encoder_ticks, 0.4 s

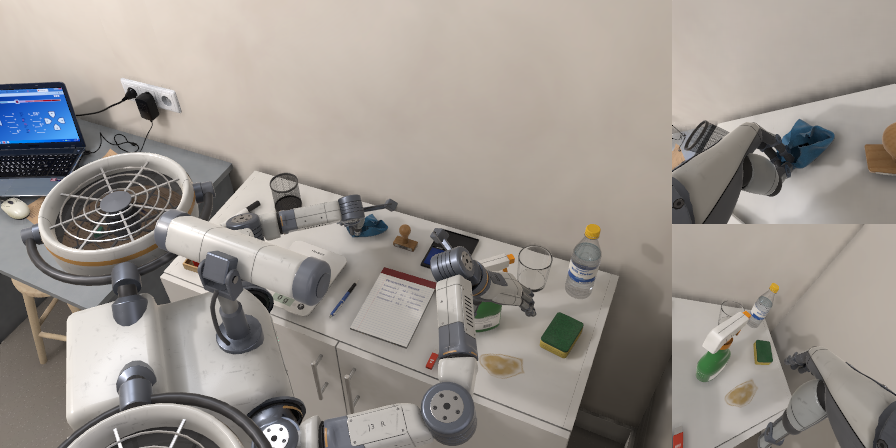R joints 99 16 -81 84 -117 88 -113, 531 9 232, 0 0 -100, 100 0 0, 96, tips 15 -12 123, 21 106 124, 4 106 125, -13 107 122, -28 104 102. L joints 9 67 -10 93 29 -89 87, 388 523 23, -1 2 -100, -17 -99 -2, 0, tips 17 -46 120, 24 -58 124, 5 -52 122, -10 -42 57, -21 -40 52. Torso joints 486. Camera 95 -703 1303, 14 70 -70, 95 -29 -10
3176,2225,1122,3005,721,3047,762,96,15,-12,123,21,106,124,4,106,125,-13,107,122,-28,104,102,2151,2807,1932,3105,2380,1034,3034,0,17,-46,120,24,-58,124,5,-52,122,-10,-42,57,-21,-40,52,486

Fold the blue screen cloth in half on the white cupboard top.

3176,2225,1122,3005,721,3047,762,96,15,-12,123,21,106,124,4,106,125,-13,107,122,-28,104,102,2161,2824,1947,3122,2399,1006,3023,0,18,-62,114,21,-44,120,6,-46,120,-11,-42,56,-22,-42,51,486
